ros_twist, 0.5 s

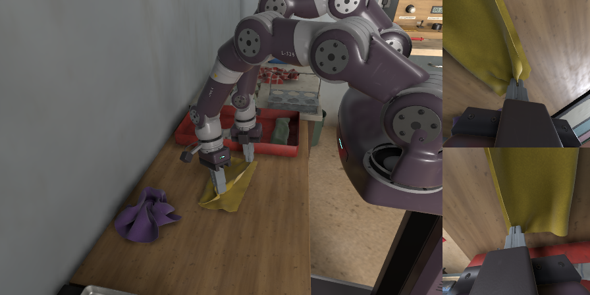R 393 -182 807, -13 0 -99, 99 -6 -13, 1. L 439 30 836, -22 18 -96, -71 64 29, 3. Base. Camera 251 685 1419, 23 -81 -55, -97 -26 -2

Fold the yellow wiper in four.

right_twist: {linear: {x: 0.000, y: 0.000, z: 0.000}, angular: {x: 0.00, y: 0.00, z: 0.00}}
right_gripper: {position: 0.000}
left_twist: {linear: {x: -0.002, y: 0.002, z: -0.001}, angular: {x: -0.01, y: -0.01, z: -0.01}}
left_gripper: {position: 0.005}
cmd_vel: {linear: {x: 0.000, y: 0.000}, angular: {z: 0.000}}
